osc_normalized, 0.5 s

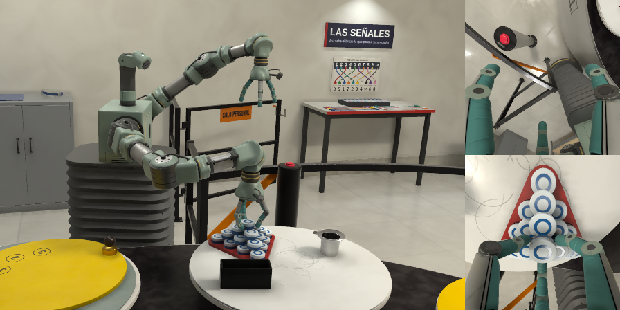R 504 -470 179, 0 0 -100, -98 21 0, 48, tips 0 -31 146, 27 17 147, -28 16 147. L 560 102 500, 0 0 -100, 0 -100 0, 142, tips 0 82 147, 71 -41 147, -71 -41 147. Base. Camera 394 -2067 837, 3 97 -26, 100 -2 4

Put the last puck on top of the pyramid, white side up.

[-0.011, 0.008, 0.278, 0.000, 0.000, 0.000, 0.31, 0.000, 0.000, 0.000, 0.009, -0.004, 0.000, 0.002, 0.006, 0.000, 0.000, 0.000, 0.000, 0.000, 0.000, 0.000, -1.00, 0.000, 0.000, 0.000, 0.000, 0.000, 0.000, 0.000, 0.000, 0.000, 0.000, 0.000, 0.000]
